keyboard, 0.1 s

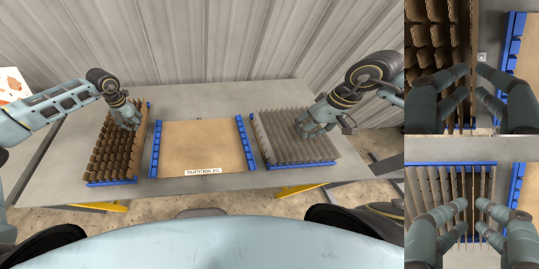R 355 392 266, 0 100 -1, -100 0 -8, 9, tips 19 -12 131, 19 13 131, -19 13 131, -19 -13 131. L -303 490 364, 0 100 0, 100 0 7, 9, tips 19 13 131, 19 -12 131, -19 -12 131, -19 12 131. Base. Head -4 57. Camera 594, 0 84 54, 100 0 0

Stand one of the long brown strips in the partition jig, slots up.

L> f8 x1
